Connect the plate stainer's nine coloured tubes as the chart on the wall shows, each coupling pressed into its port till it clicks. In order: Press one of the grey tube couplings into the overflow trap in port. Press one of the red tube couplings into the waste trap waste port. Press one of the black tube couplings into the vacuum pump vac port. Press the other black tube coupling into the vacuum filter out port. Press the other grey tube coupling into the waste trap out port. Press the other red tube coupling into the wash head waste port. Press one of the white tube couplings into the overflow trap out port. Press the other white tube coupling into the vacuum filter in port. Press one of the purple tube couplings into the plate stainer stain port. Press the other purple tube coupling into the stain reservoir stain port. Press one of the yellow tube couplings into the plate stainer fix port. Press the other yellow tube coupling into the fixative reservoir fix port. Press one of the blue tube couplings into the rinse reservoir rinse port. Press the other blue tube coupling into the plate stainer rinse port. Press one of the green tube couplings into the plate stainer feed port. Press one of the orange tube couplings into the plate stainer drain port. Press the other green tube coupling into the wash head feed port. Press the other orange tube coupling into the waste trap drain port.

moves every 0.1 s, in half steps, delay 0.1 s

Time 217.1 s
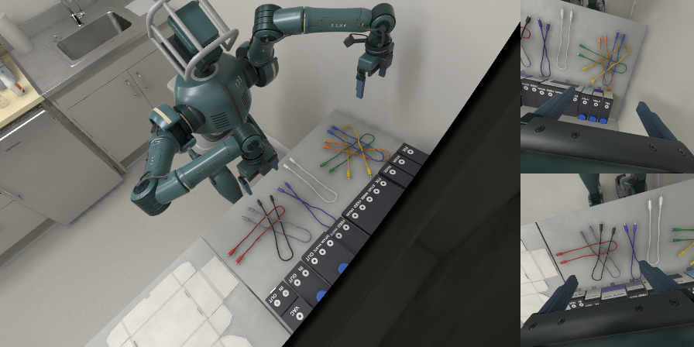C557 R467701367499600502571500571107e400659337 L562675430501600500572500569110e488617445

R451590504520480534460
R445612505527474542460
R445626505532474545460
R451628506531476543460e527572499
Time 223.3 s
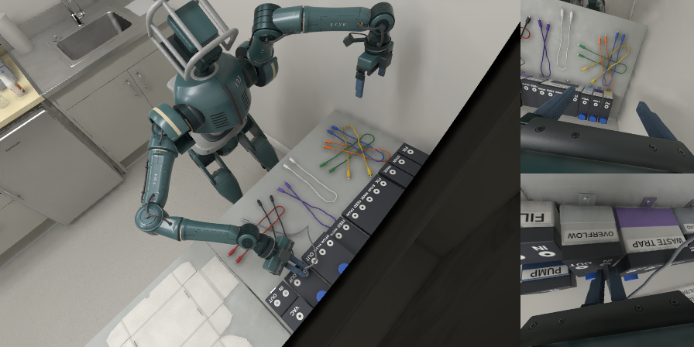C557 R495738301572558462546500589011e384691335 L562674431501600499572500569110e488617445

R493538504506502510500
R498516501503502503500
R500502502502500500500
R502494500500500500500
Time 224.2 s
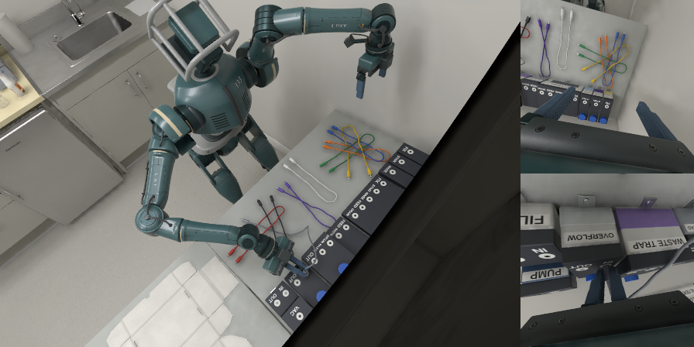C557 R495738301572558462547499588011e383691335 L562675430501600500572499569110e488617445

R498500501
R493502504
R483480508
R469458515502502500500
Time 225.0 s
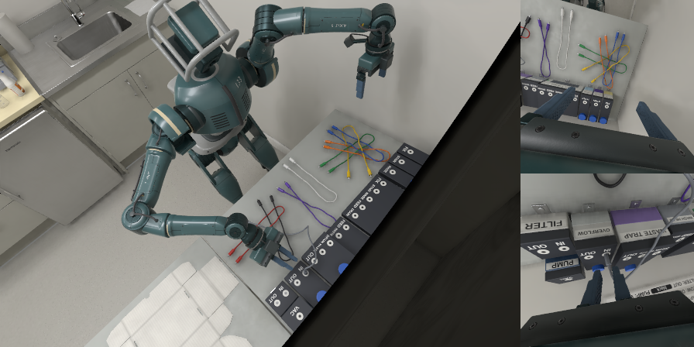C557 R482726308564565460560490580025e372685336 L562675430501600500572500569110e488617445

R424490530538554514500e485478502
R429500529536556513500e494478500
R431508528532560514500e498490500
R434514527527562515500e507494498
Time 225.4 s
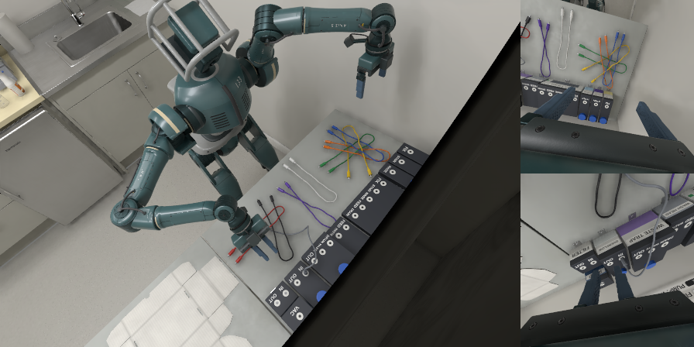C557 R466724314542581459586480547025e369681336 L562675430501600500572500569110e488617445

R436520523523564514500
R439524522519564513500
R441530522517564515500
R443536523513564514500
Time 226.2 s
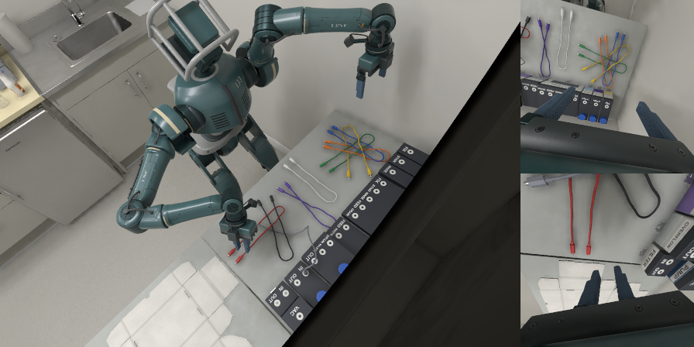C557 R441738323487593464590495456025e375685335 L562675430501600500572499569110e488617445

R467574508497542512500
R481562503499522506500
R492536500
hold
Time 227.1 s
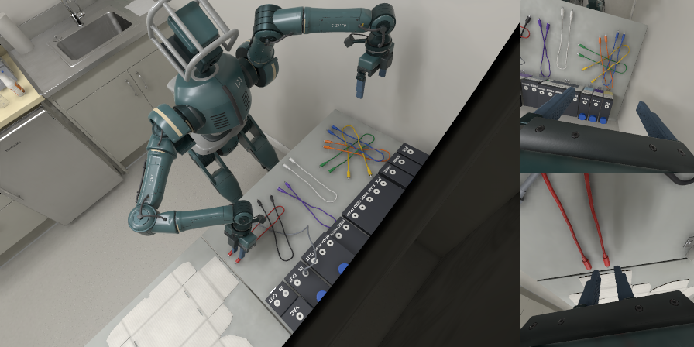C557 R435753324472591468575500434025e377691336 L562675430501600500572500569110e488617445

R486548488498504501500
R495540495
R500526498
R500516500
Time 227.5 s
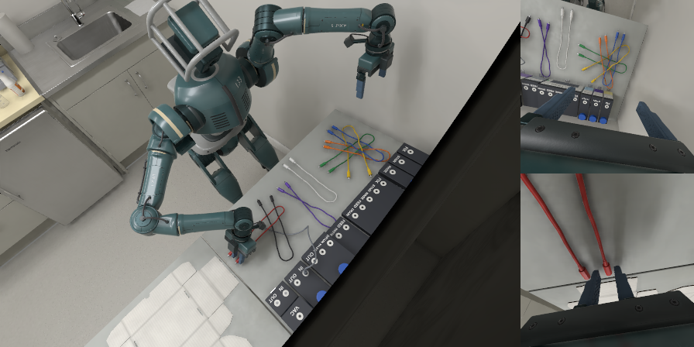C557 R433762322470590468573500432025e377694336 L562675430501600500572500569110e488617445

hold
hold
R500506500500500500475
hold
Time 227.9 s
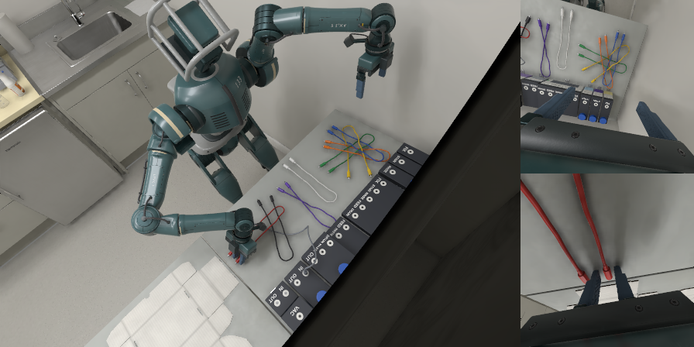C557 R433763322470590467573499432024e377694336 L562675430501600500572500569110e488617445

hold
hold
hold
hold
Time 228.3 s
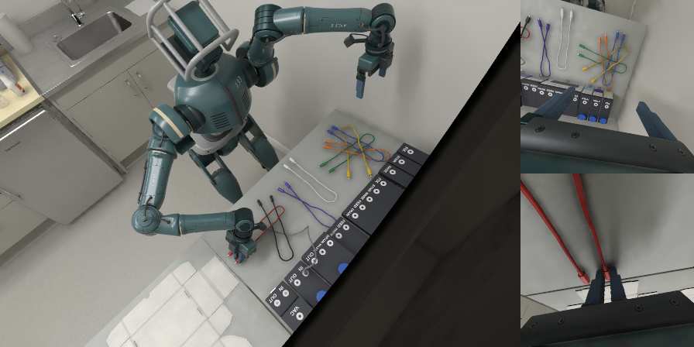C557 R433763322470590467573499432010e378695336 L562675431501600500572500569110e488617445

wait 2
R500480498
R505452497500500498500
R519414497498506485500
R533394498495514470500e480456497
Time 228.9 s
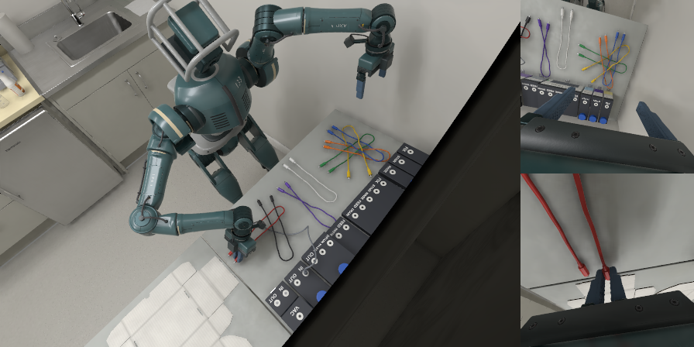C557 R435754322474591467572496431010e376691336 L562675430501600500572499569110e488617445

R552388497495520455500
R567396496497522448500
R578412495500524442500
R584426494503526439500
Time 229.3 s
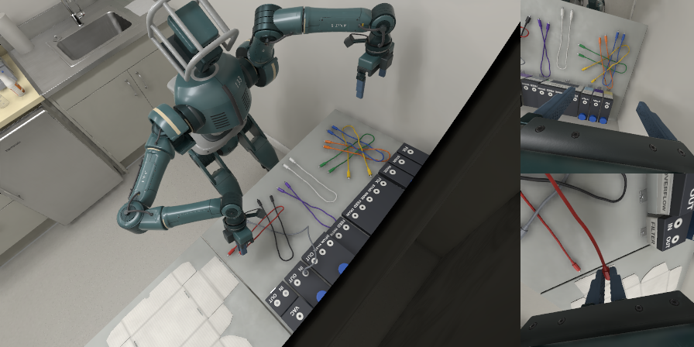C557 R447732321502594467554471421010e372684336 L562675430501600500572500569110e488617445

R588440493507528438500
R590450494509526438500
R590460494513524439500
R592466494518522438500
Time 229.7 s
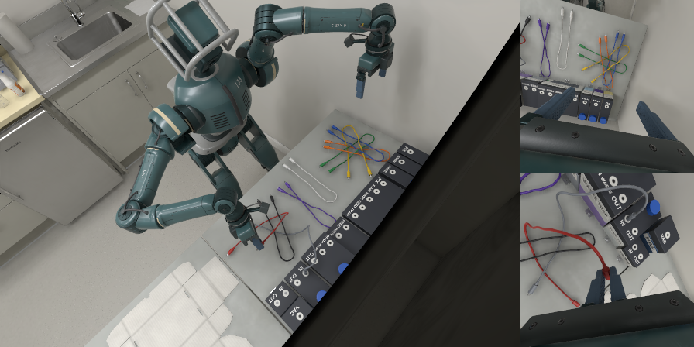C557 R466721320537588470523460411010e372685336 L562675430501600500572500569110e488617445

R594476495521522439500
R595484493525520440500
R597494493529518441500
R598504494531514442500e526540502
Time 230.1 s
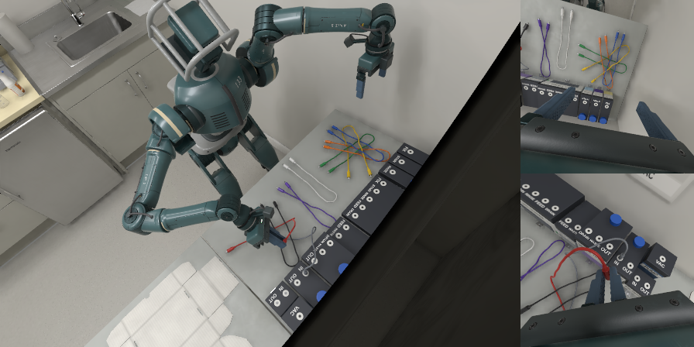C557 R485717318567570477494474404010e375691336 L562675430501600500572499569110e488617445

R600522494533512444500e536548505
R595538493531508450500
R574548494520504468500
R549548496510502486500
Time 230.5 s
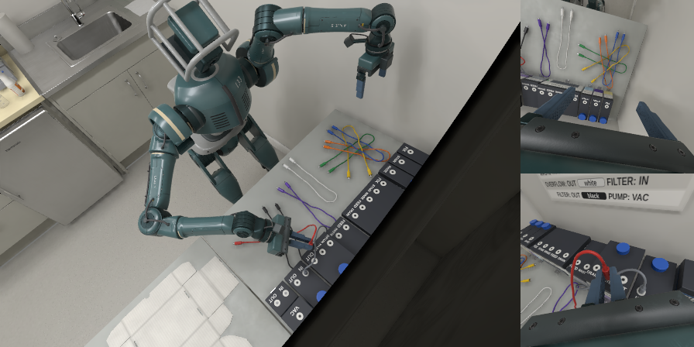C557 R504723317586549485483499401010e384701338 L562675430501600500572499569110e488617445

R523532498
R508516500
R500502500498500500500
hold
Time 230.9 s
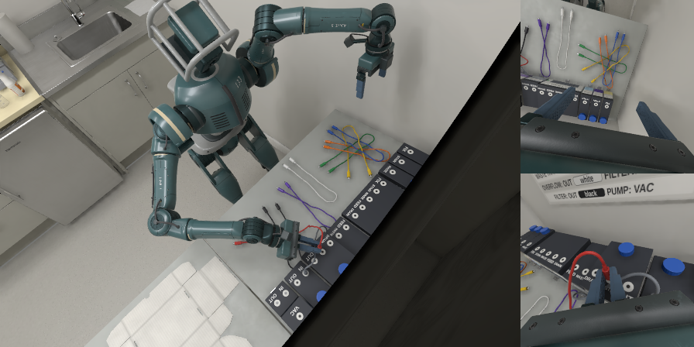C557 R507727316587547485483500401010e386704338 L562675430501600500572499569110e488617445

hold
R509506498500500492500
R516510496500500485500
R513514497499500489500
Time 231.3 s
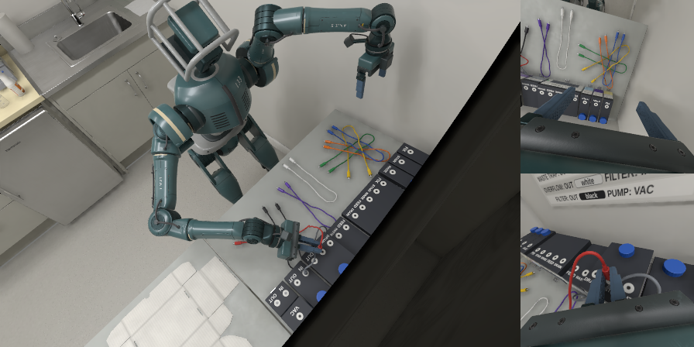C557 R509728316589543485483500401010e387705339 L562675430501600500572499569110e488617445

R507512498
R504512501
R500514502
R498522501501500502500
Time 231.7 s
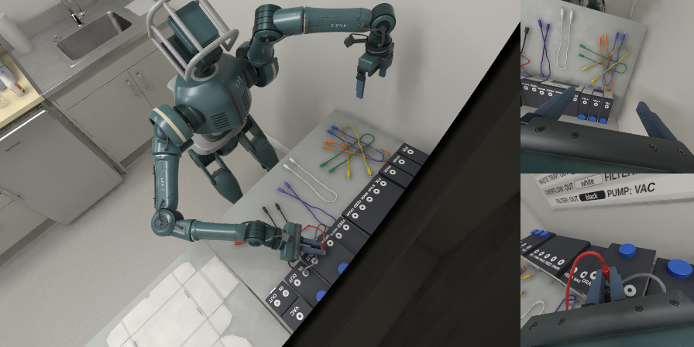C557 R510731316590541484483500401010e387707340 L562675430501600500572500569110e488617445

R496528501501500504500
R493540502502500509500
R491552502503500511500
R489564503504500516500
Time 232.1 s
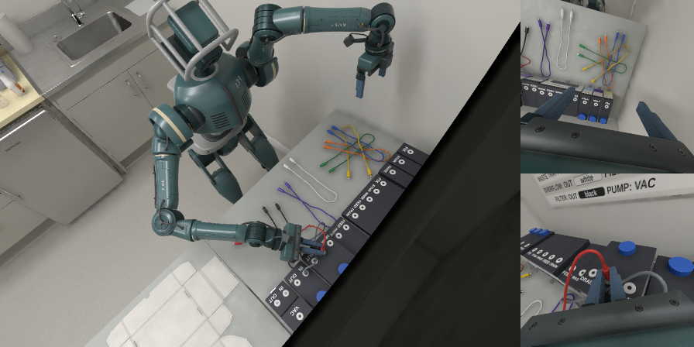C557 R510732316590540484483499401010e387708340 L562674431501600499572500569110e488617445

R489572503
R487572503506500518500
R489562503
R493538502505500514500
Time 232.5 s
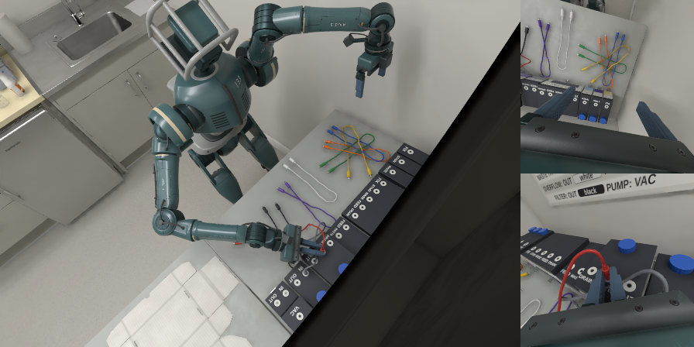C557 R510734316590540484483499401010e388709340 L562675431501600499572500569110e488617445

R498516501502500507500
R500502500501500502500
R502492500500500498500
R502490500
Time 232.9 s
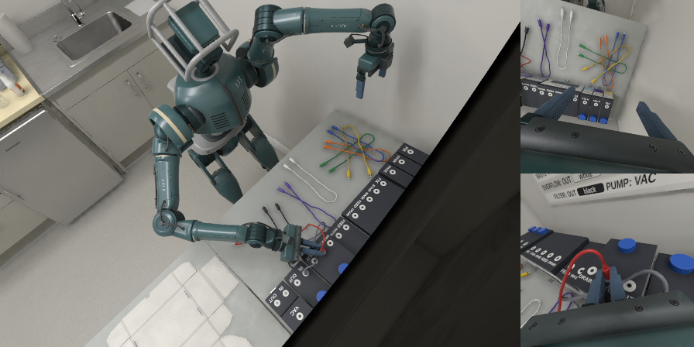C557 R510734316590541484483500401010e387709340 L562675430501600500572499569110e488617445

R502490500500500498500
hold
hold
R500494500500500498510
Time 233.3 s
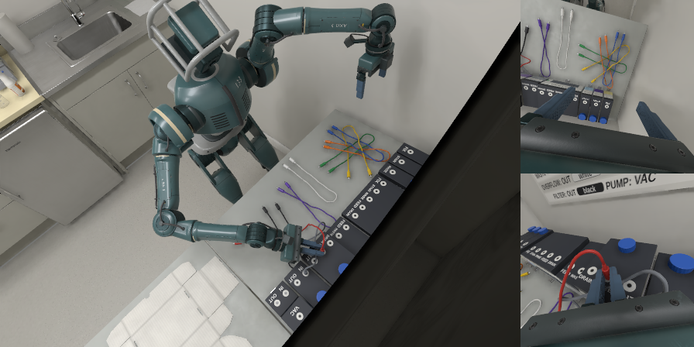C557 R510734316590541484483500401010e387709340 L562675430501600500572499569110e488617445

R498498500500500500508
R494508500
R491506502e492496498
R480484507500500498500e476488496
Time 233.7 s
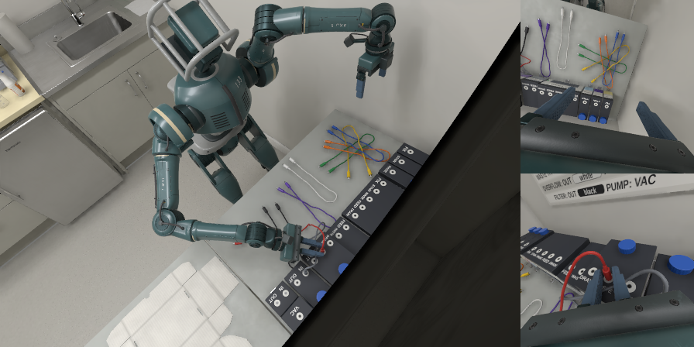C557 R509733316590541484483500401018e387708340 L562675430501600500572500569110e488617445

R464462514504500501500
R443452531519502515500
R428452550534502529506
R428466564544504540500
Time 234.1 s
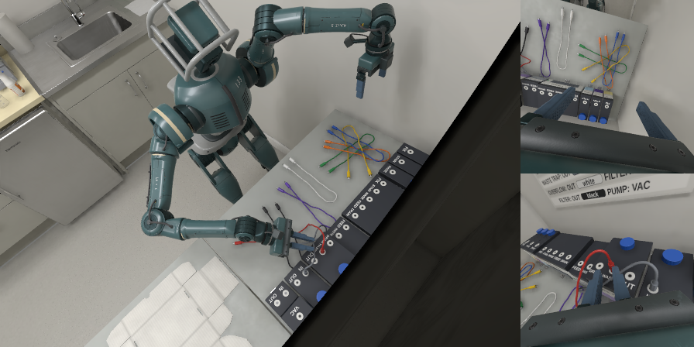C557 R498724322585551489481510402020e378701338 L562675430501600500572500569110e488617445

R437484571546508547500
R448498576546512553500
R454506577548514555500
R460516579545518559500
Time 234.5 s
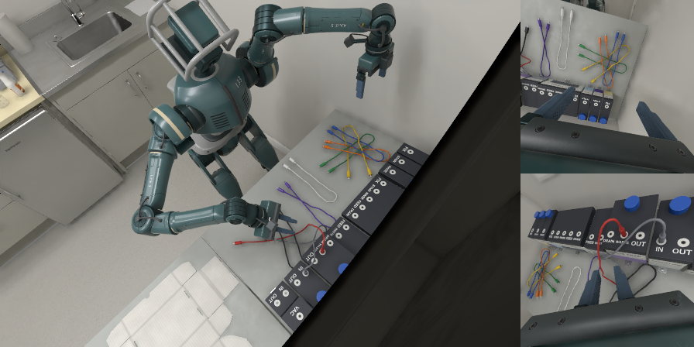C557 R487722337562578505466532412024e379695336 L562675430501600500572500569110e488617445

R464524576540520562500e562480491
R468534577536522563500e567486494
R471540575531522564500e572496500
R471548573527524565500e577504505
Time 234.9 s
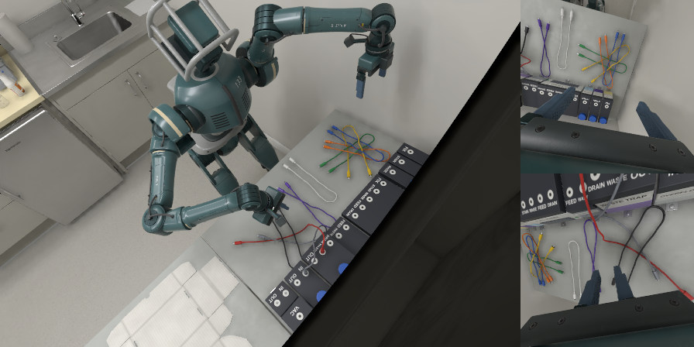C557 R480729353526594521439533428024e393692335 L562675430501600500572499569110e488617445

R474556572523524566500
R476574570518524566500
R480588565515522564500
R484584548508514543500
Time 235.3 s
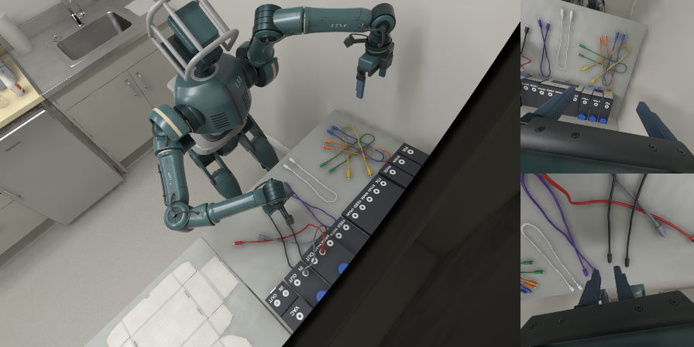C557 R475744368486593534418508444024e409697339 L562675430501600500572499569110e488617445

R491568527503508521500
R496540509
hold
hold
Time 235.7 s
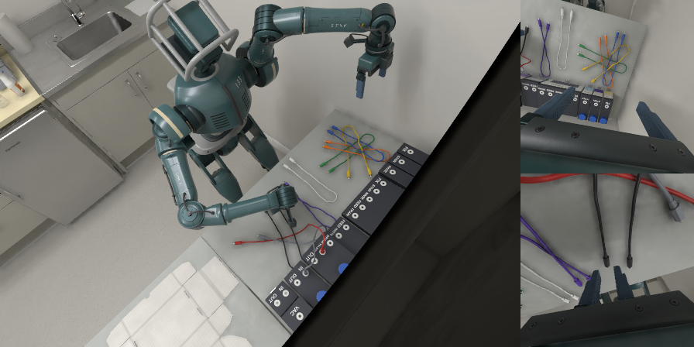C557 R474753371478591536415500447024e412701341 L562675430501600500572499569110e488617445

R500498500500500500500
R500502502500502500497
R493522511502510500500
R487540517503516503500
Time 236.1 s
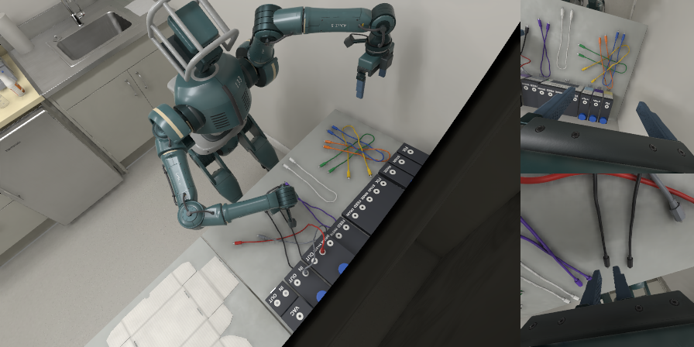C557 R473755372479590537414500450021e411702341 L562675430501600500572500569110e488617445

R488546516503514503500
R494538509
R497528503
R500516500
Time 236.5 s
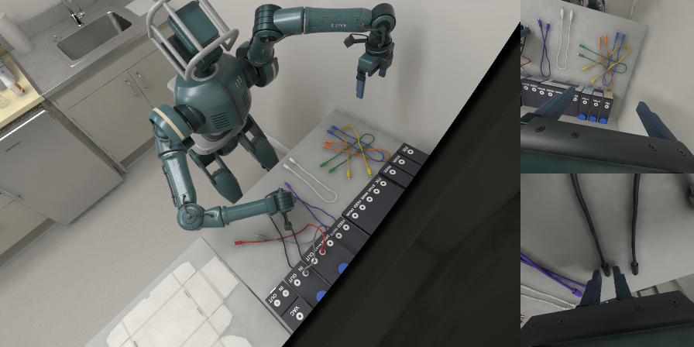C557 R471763374480590540411500455021e409706342 L562675430501600500572500569110e488617445

R500506500
R500504500498500500479
R502504500
R500504500
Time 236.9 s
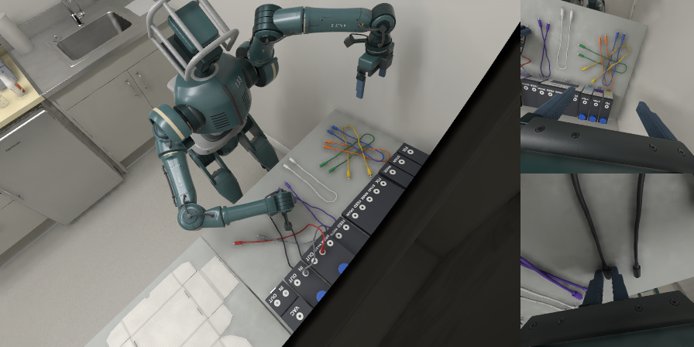C557 R472763374480590539411500455012e409706342 L562675430501600500572500569110e488617445

hold
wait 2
R496478499
R492448500498500500500
R481410501492498492500
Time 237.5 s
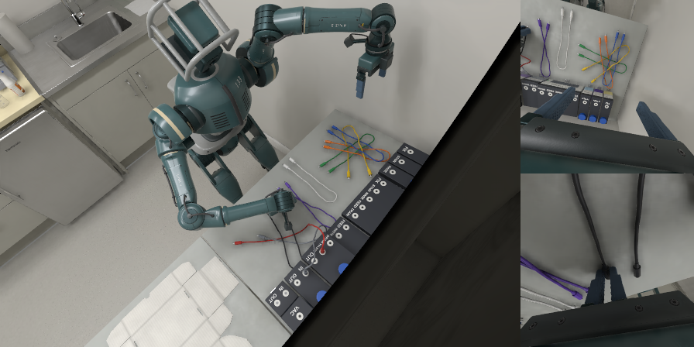C557 R472760374480590539411500455011e408704341 L562675430501600500572499569110e488617445

R465390501485496484500
R450384494477496476500
R442390483470494470500
R441398463462492464500
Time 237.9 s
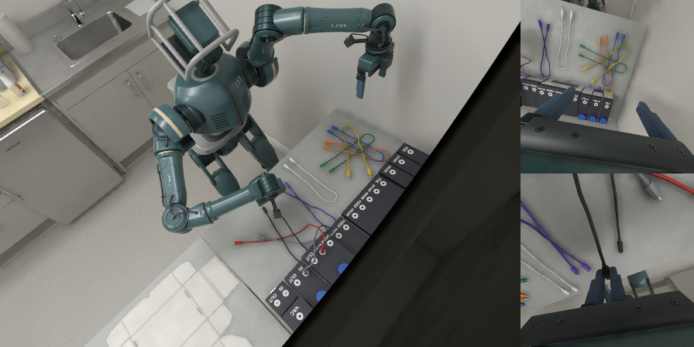C557 R463738373493596526412506453011e395693336 L562675430501600500572500569110e488617445

R445404439454492460500
R460416412451492457500
R478430391449490458500
R497448373448490460500
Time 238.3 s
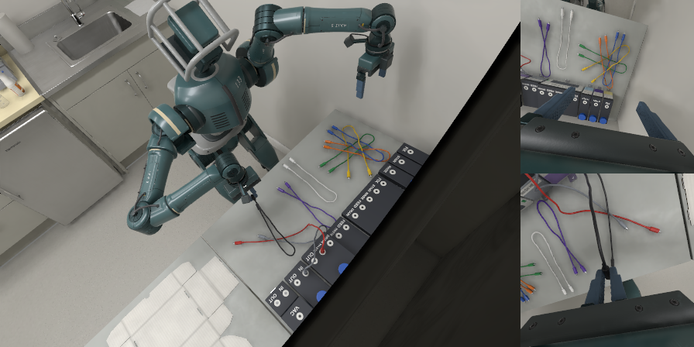C557 R454719359522597494418515444011e372683336 L562675430501600500572500569110e488617445

R513462365449492465500
R526476362454496468500
R537484363457496473500
R544494365461496476500e484506506
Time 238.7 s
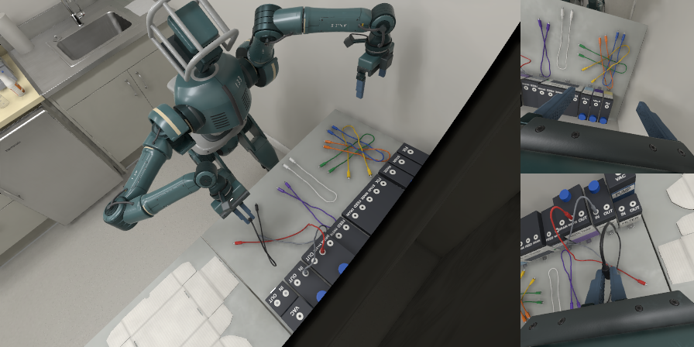C557 R457712331545582464425513436011e360683340 L562675430501600500572500569110e488617445

R550500368462496478500
R555508372466498479500
R558514376469500482500
R561520379471500482500
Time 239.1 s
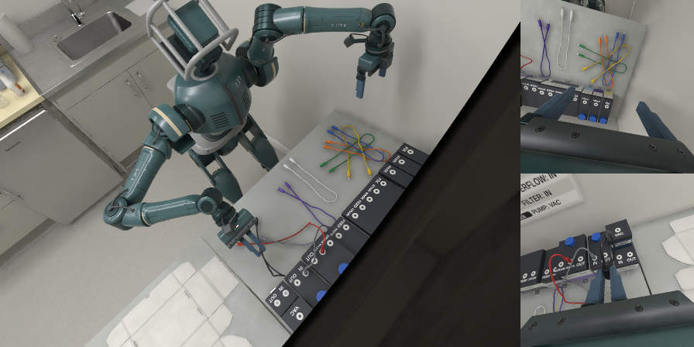C557 R467711304557562446428507431011e363687339 L562675430501600500572500569110e488617445

R563526382473498483500e555530487
R565538389475498485500e565532487
R563544398478500488500
R552550426
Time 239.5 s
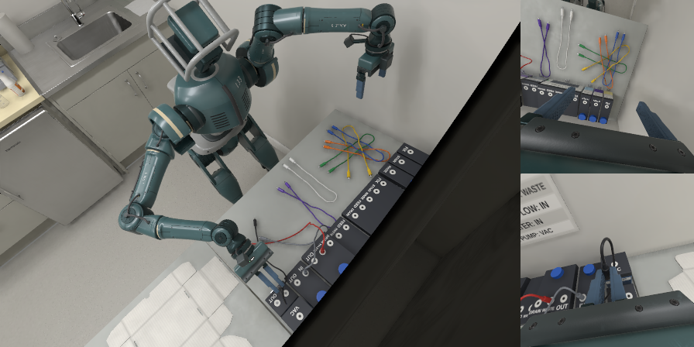C557 R480717280563545437429501430011e375693336 L562675430501600500572499569110e488617445

R535546453497500497500
R520530478
R508516494
hold
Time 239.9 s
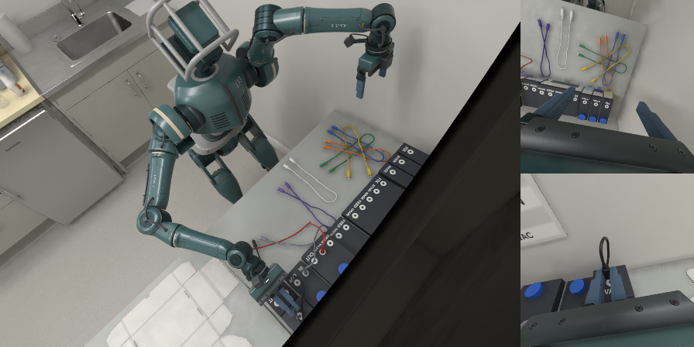C557 R486724271564541435429500430011e382697336 L562675430501600500572499569110e488617445

hold
hold
hold
hold
R501502502
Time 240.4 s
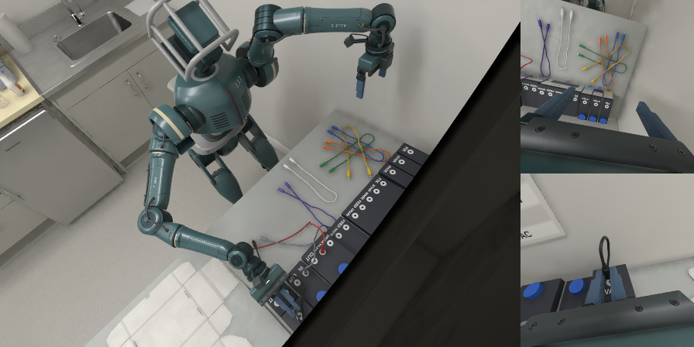C557 R486724271564542435429500430011e382697336 L562675430501600500572499569110e488617445

hold
hold
hold
R508510494498500500500
R513520489
